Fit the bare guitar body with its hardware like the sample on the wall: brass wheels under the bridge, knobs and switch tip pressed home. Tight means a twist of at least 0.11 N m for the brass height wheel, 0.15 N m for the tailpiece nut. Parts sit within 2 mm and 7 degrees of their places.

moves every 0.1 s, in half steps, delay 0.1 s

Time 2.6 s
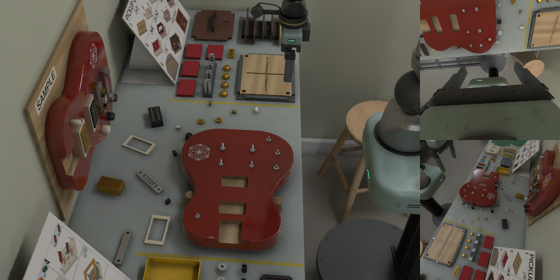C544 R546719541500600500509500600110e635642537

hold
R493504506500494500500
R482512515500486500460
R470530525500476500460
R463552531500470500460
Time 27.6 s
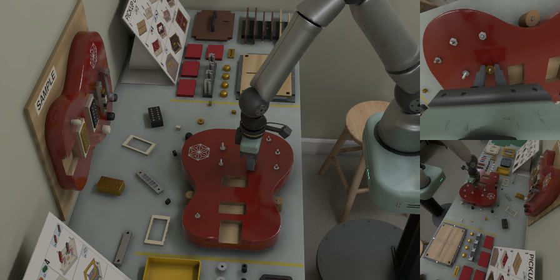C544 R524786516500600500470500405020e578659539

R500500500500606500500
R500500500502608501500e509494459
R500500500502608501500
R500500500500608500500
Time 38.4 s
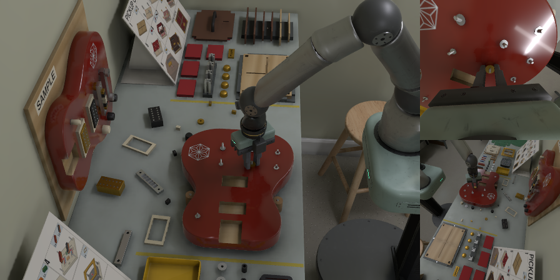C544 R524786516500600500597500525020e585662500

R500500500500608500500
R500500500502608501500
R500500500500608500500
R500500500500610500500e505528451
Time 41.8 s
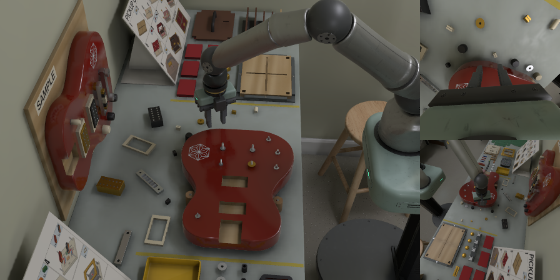C544 R497784560500600500585500553034e562674525

R463512561500404500500
R465512560500404500500
R467518556499412502500e477530558
R469526548497426501500
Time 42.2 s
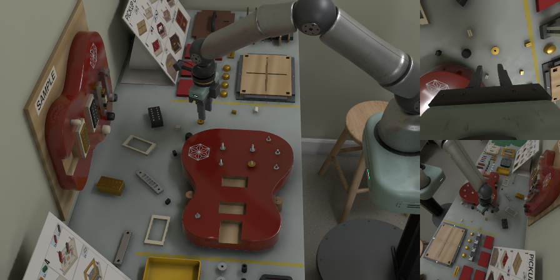C544 R489787574500600500529500596034e557679540

R481534527500456500500
R497538509
R501526498
R501508498500500500500
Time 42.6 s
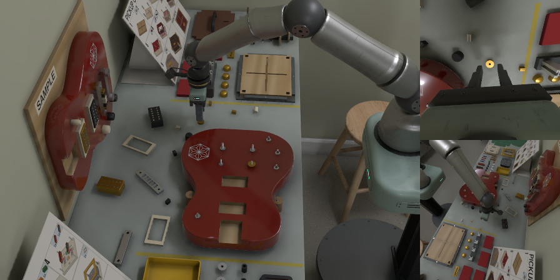C544 R487794577500600500509500600034e553684544

hold
hold
R500516500
R500532500
R499532502
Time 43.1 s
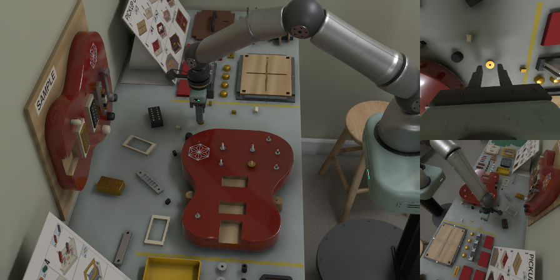C544 R487797577500600500509500600034e552686544

R499520502
R500510500
hold
hold
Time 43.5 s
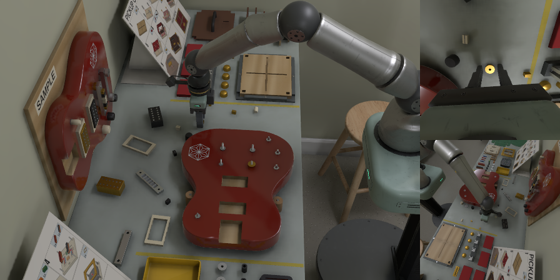C544 R487801577500600500509500600034e551688545

R500500500500500500466
hold
hold
hold
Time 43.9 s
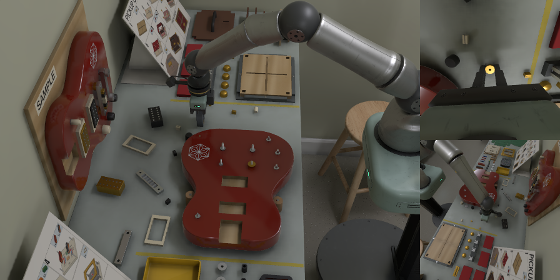C544 R487801577500600500509500600020e551688545

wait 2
R501472498500496500500
R501444492500486500500
R507432475500462500500
R511438459500436500500
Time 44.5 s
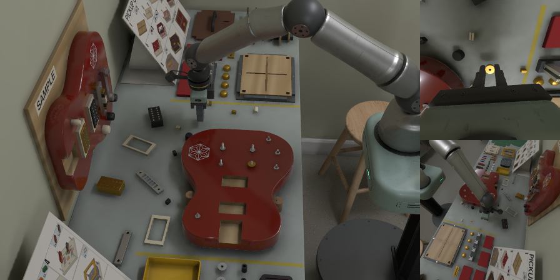C544 R487791575500600500495500600020e556681544

R514452450500418500500
R516470446500410500500
R514484445500410500500
R514490445501410498500
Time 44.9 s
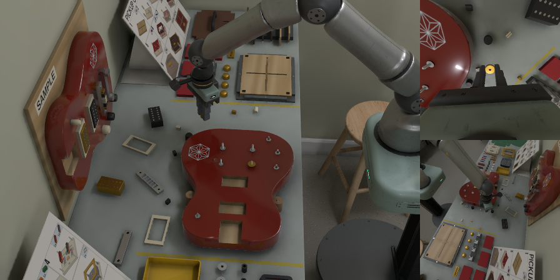C544 R491783563499600500434499575020e562673543

R514492445499410497500e517482495
R514490443498408499500
R514490443500408500500
R516490446500410500500
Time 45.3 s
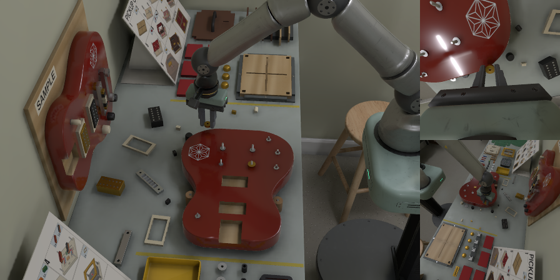C544 R494781550500600501401500514020e566669543

R516490446498410499500
R514490445498410499500
R514490445500408500500
R514492445500408500500
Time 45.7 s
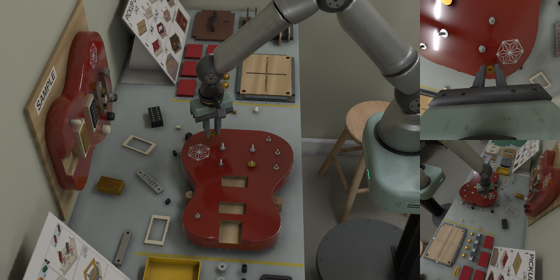C544 R497779538500600500416500446020e569666544

R514492443498410499500
R514490445498410499500
R516490446499408502500e507492498
R516492446499412502500
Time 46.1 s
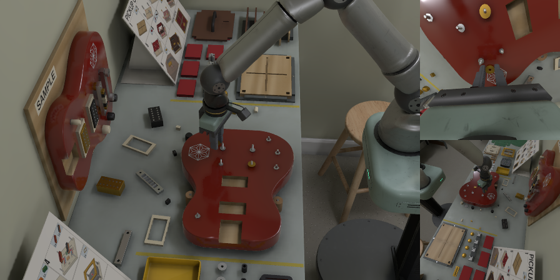C544 R500777526499600500471500404020e571665545

R512506455500428500500
R507520470501448498500
R504516484498472499500
hold
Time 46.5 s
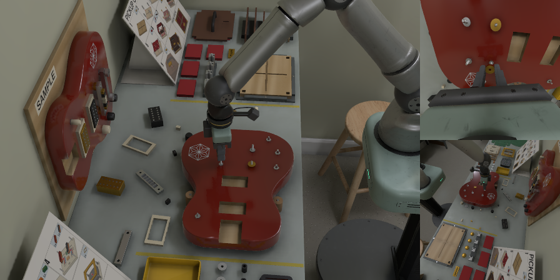C544 R502779518500600500512500401020e569666545

hold
hold
R501506498
R501514498
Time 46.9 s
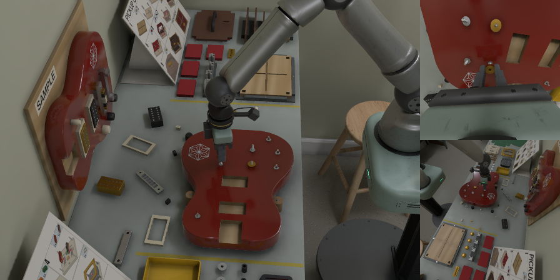C544 R502780518499600499512499401020e569666545

R500518500502500501500
R500518500
R500520500
R500522500
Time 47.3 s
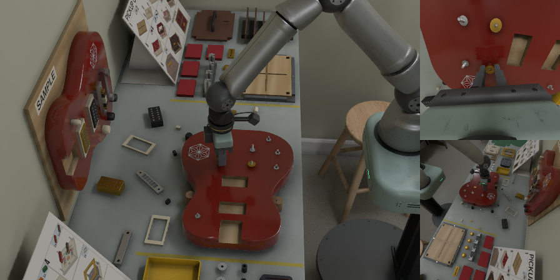C544 R502784518499600500512500401020e567668545

R500514500
hold
hold
R500502500500546500500
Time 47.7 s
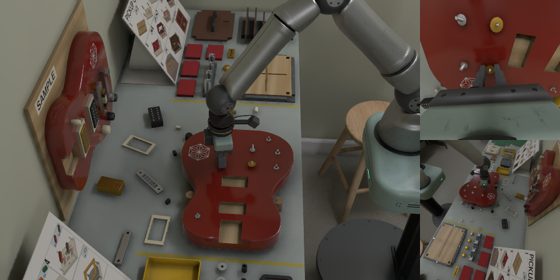C544 R502785518499600500512500401020e567668545

R500502500500592500500
R500502500500608500500
R500502500498608499500
R500502500500608500500
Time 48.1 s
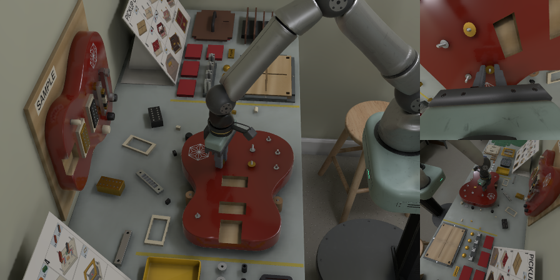C544 R502785518499600500441500419020e568667538

R500502500500610500500e506496455
R500502500500610500500
R500502500500610500500
R500502500500610500500
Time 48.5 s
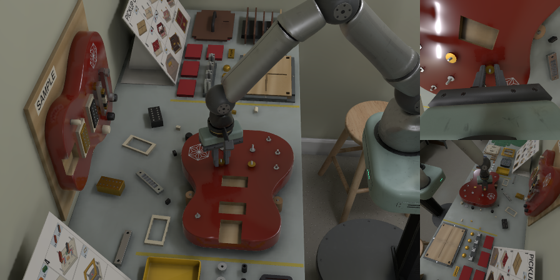C544 R502785518499600500400499490020e569666529

R500502500500608500500
R500502500500608500500
R500502500500610500500
R500502500500610500500
